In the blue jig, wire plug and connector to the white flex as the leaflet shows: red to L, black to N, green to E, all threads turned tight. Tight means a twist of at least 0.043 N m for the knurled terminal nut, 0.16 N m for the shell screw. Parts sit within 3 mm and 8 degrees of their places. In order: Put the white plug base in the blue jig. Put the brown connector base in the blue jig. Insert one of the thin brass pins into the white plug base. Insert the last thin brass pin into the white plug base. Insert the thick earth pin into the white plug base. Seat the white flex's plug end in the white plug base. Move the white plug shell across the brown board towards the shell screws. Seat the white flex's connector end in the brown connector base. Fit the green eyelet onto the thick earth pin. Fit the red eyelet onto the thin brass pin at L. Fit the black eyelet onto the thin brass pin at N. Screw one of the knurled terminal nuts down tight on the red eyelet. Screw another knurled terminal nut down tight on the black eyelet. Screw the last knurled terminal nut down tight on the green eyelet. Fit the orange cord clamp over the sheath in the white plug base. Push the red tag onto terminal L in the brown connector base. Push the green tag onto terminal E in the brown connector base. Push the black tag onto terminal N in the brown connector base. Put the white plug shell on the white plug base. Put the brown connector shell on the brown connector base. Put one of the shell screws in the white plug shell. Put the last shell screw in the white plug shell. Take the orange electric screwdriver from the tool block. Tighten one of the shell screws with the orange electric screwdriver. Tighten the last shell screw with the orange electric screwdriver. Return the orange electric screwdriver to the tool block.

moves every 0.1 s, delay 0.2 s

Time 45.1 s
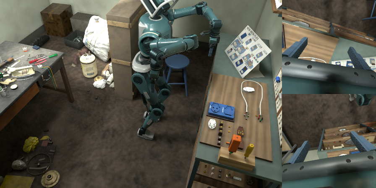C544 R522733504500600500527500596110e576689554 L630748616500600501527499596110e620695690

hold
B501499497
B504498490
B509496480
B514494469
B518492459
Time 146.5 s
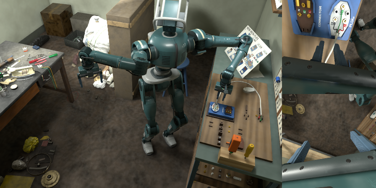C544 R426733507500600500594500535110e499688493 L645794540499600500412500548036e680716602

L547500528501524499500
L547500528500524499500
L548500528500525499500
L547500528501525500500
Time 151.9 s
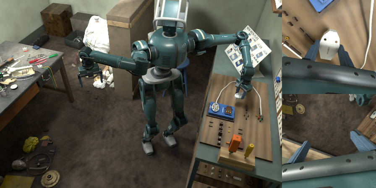C544 R426733507500600500594500535110e499689493 L672793540501600501457500590049e680717608

L460500460499486500500
L461500459499486500500
L461500459500485501500
L461500460500485501500
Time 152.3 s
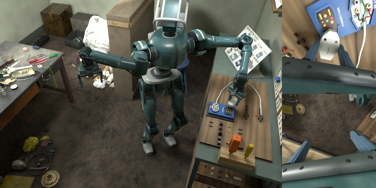C544 R426733507500600500594500535110e499689493 L654793520501600500436500577049e678715587

L460500460500485500500e479499450
L460500460499485500500e476498453
L461500460499486500500
L461500460499486500500
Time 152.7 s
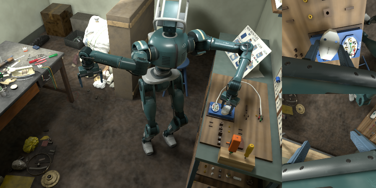C544 R427733507500600500594500535110e499689493 L639793505501600501423500563049e670715565

L461500460499485500500
L461501461499485501500
L463504463500486501500
L472514471500490500500
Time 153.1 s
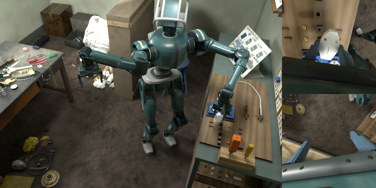C544 R426733507500600500594500535110e499689493 L622794488501600501411500545049e656717548

L483526482499494500500
L493532491499497500500
L499531497
L501524500
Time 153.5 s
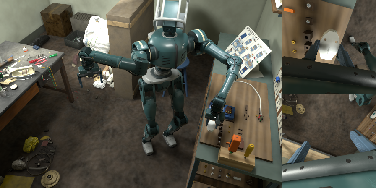C544 R426733507500600500594500535110e499689493 L612801477500600500405500533049e645724540

L501516501
hold
L500503500
hold
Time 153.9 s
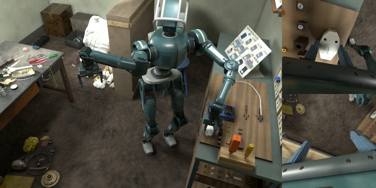C544 R426733507500600500594500535110e499689493 L612810477500600500405500532049e643728539

hold
hold
L500502500499500500511
hold
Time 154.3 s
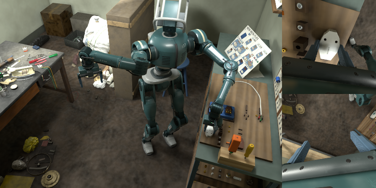C544 R426733507500600500594500535110e499689493 L612810477501600501405500532049e643728539

hold
hold
hold
hold
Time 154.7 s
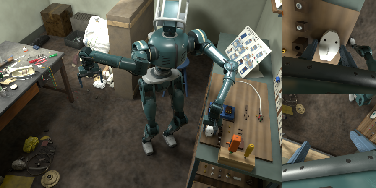C544 R426733507500600500594500535110e499689493 L612811477501600500405501532060e643728539

L500490500
L501478501
L505468502
L511465505
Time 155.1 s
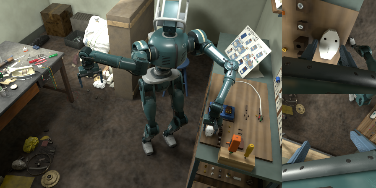C544 R426733507500600500594500535110e499689493 L612806477501600500405501532060e644725540

L524472511e521480514
Re500498500 L537483517e527485521
L545493520e530493526
L547499521501501501460e529498528
